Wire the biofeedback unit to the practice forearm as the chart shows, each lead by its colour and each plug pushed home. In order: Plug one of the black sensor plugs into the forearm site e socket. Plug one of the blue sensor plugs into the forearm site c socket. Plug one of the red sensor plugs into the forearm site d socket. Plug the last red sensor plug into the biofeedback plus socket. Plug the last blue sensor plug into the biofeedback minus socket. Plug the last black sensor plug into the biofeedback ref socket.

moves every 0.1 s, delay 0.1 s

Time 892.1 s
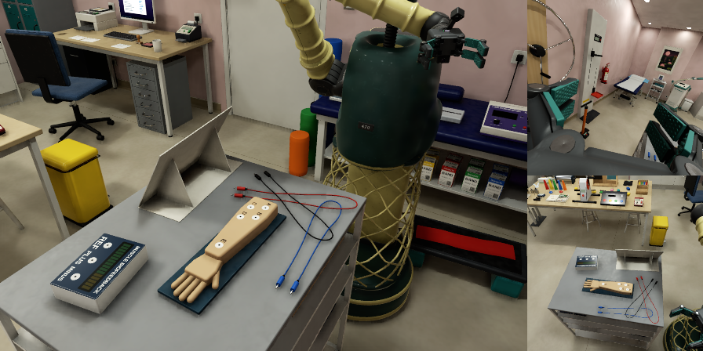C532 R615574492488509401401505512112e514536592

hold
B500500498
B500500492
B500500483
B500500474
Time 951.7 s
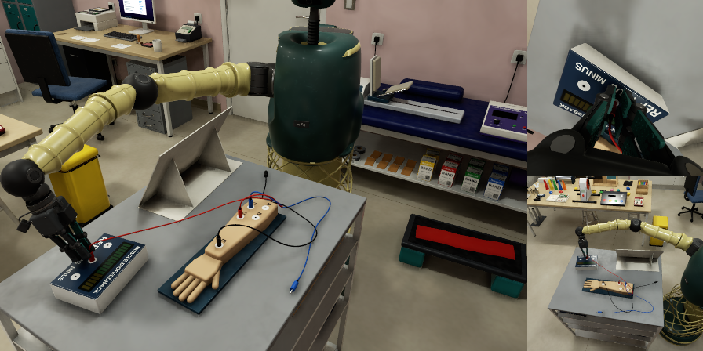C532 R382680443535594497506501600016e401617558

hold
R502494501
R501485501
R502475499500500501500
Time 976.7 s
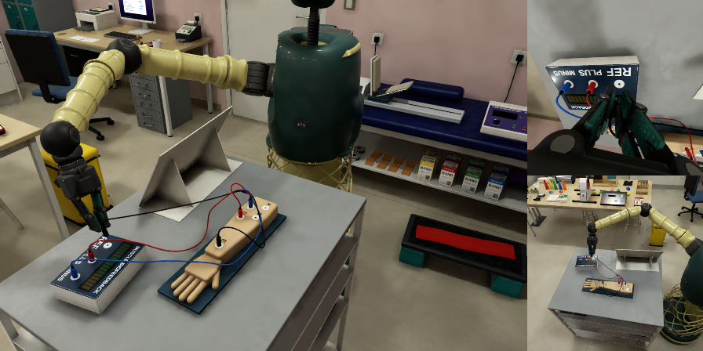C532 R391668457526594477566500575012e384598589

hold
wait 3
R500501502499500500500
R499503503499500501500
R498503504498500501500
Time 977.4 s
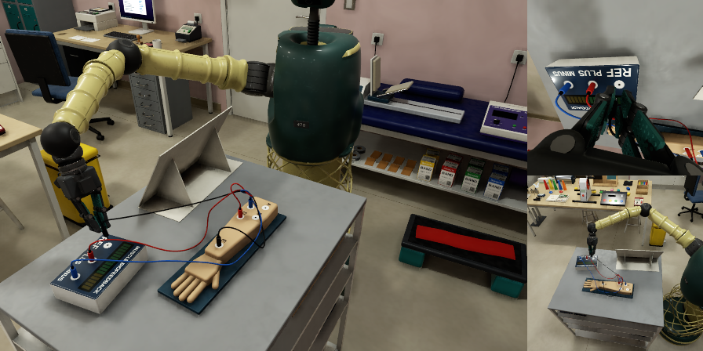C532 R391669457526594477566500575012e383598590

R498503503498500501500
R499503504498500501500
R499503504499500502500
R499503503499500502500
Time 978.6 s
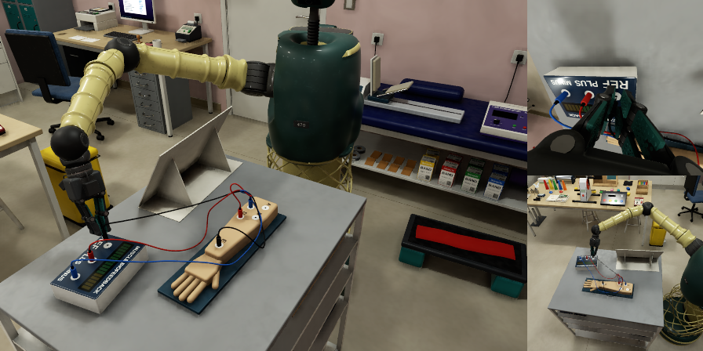C532 R389675460520594471566508574012e380599595

R501504500
R501504500
R500506500
R500507500
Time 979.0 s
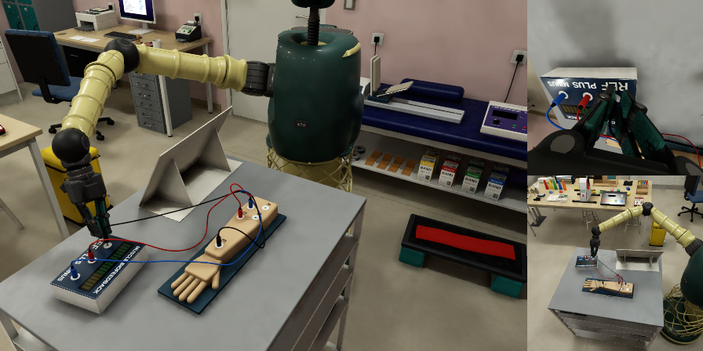C532 R389677460520593471566509574012e380599595

R500507500
R500507500
R500507500
R500509500
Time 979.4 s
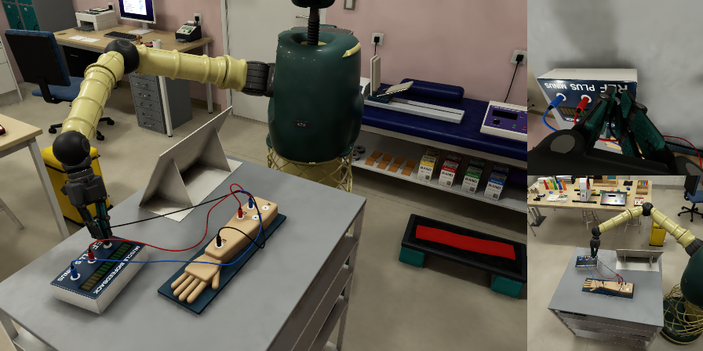C532 R389678460521593471566509574012e380600595

R500510500
R500510500
Re499505499
hold
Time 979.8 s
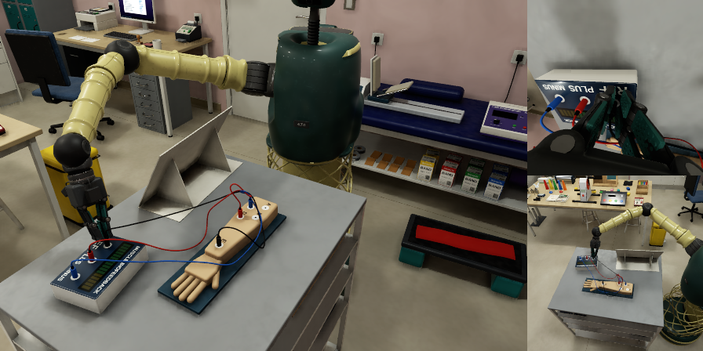C532 R389680460521593470566509574012e379601595

hold
R501504500501500501515
R501501500
R501499500
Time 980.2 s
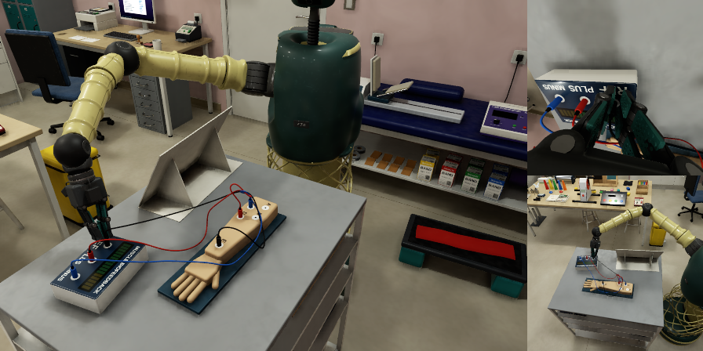C532 R389680460521593471566509574023e379601595

R502496501
R502485501
R501472500
R501454500
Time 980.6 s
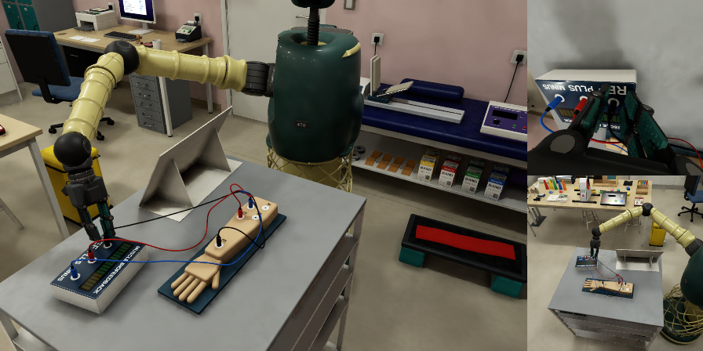C532 R389676461520594471566509574027e380599596

R505441501500499500540e506479505
R517436503500499500540e507477506
R529442505500500500540e508475506
R544454507500500500540e509474506
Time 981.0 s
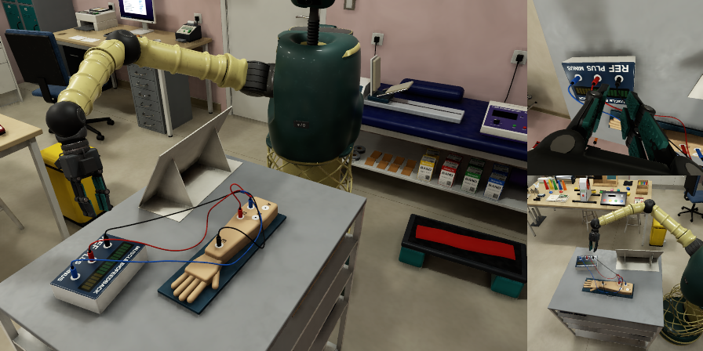C532 R394652461520593471566509575050e383588599

R553465508e509476505
R550477508e508481503
R542487507e507486501
R530495505e505492500
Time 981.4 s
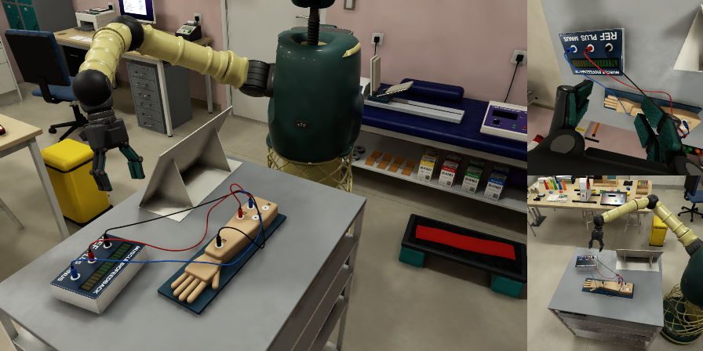C532 R414638465520594471566509575079e386580601

R520497503e503496499
R510499501
R504500500
R501500500
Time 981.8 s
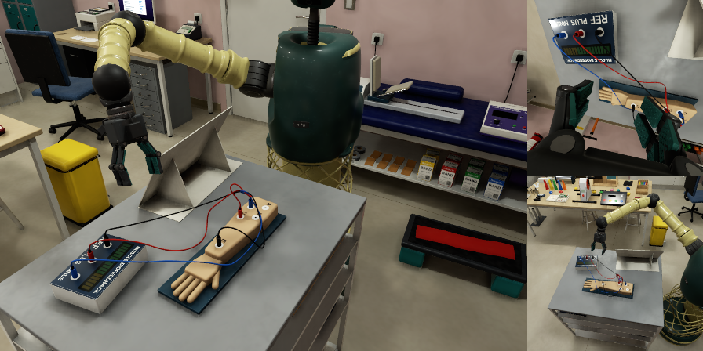C532 R421637466520593471566509575079e387578601

hold
hold
hold
hold
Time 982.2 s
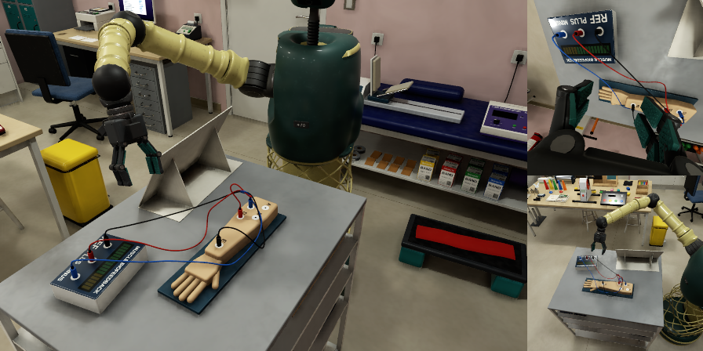C532 R421637466520593471566509575079e387578601

hold
hold
hold
hold
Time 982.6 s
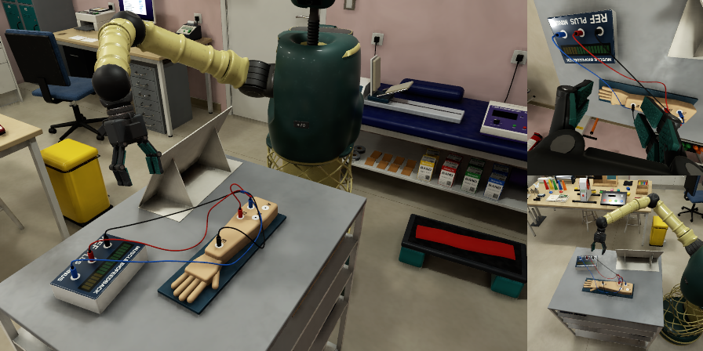C532 R421637466521593471566509575079e387578601

done
